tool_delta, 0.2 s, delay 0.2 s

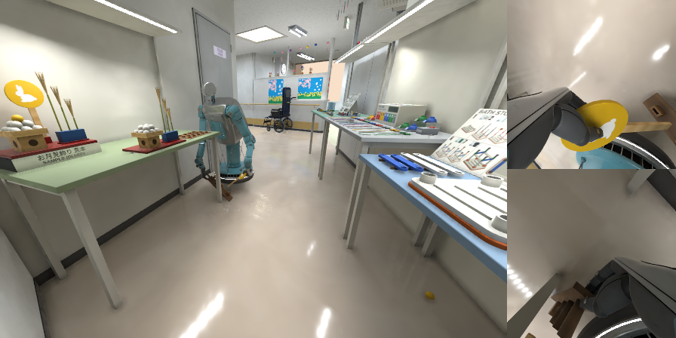R -483 809 1796, 81 47 -35, -41 88 22, 7, tips 14 33 124, 20 54 125, 5 55 125. L -95 698 1642, -56 49 67, -71 -70 -8, 4, tips 15 -35 125, 22 -53 126, 4 -54 125. Base. Camera 1036, -1 37 93, 100 1 0

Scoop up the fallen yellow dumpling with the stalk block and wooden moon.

R500499500501500500493t507533485i500481491m500491496 L496499497500500500496t501485495i498511496m501505497
